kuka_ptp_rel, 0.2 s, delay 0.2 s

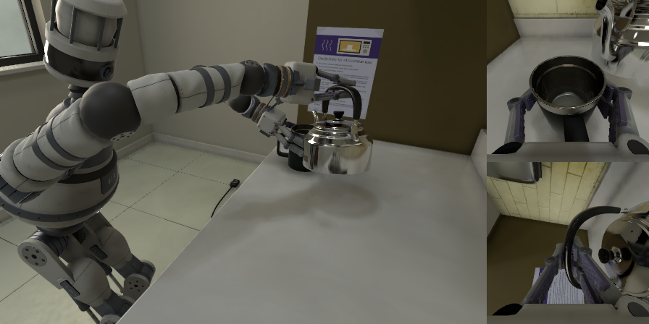R joints 147 16 67 71 -126 -28 -27, 693 -10 264, 93 35 -13, -6 -21 -98, 12. L joints 132 41 74 101 44 42 71, 638 114 78, 87 -28 -41, -31 -95 0, 89. Torso joints 380. Camera 527 -708 421, -8 89 -45, 100 10 2

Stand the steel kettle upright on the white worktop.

R: PTP_REL {A1 0.24, A2 6.36, A3 0.87, A4 7.84, A5 -5.11, A6 -2.92, A7 5.20}
R: GRIP(0.0)
L: PTP_REL {A1 0.50, A2 -1.15, A3 0.40, A4 0.00, A5 -0.53, A6 3.32, A7 2.03}
L: GRIP(78.1)
